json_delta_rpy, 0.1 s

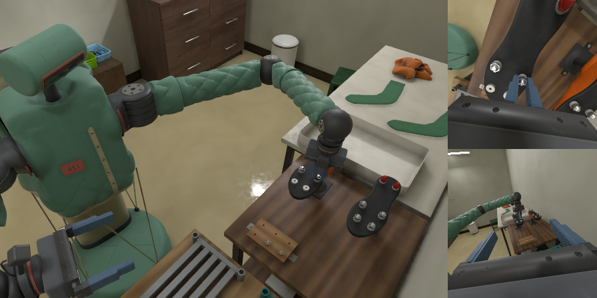R 621 -82 406, 17 98 -7, 98 -17 9, 110. L 676 532 172, 0 0 -100, 91 41 0, 15. Camera 969 -133 928, -54 48 -70, 66 75 1

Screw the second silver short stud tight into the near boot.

{"right": {"position": {"x": 0.0, "y": -0.1, "z": 0.0}}, "left": {"position": {"x": -0.4, "y": -0.3, "z": 0.0}, "rotation": {"roll": 0.0, "pitch": 0.1, "yaw": -1.4}, "grip": 0.06}}
